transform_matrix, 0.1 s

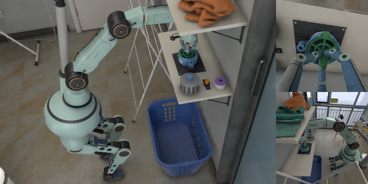R 581 9 82, 1 2 -100, 44 90 3, 8, tips 0 -9 146, 12 7 146, -12 7 146. Base. Camera 134 -1226 1245, 8 66 -75, 97 -21 -9
matrix: -0.896 0.443 0.014 0.581 0.443 0.896 0.024 0.009 -0.002 0.027 -1.000 0.082; gripper: 0.008; thumb: 0.000 -0.009 0.146; index: 0.012 0.007 0.146; middle: -0.012 0.007 0.146
base: 0.000 0.000 0.000

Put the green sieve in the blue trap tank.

matrix: -0.896 0.443 0.014 0.581 0.443 0.896 0.024 0.009 -0.002 0.027 -1.000 0.085; gripper: 0.005
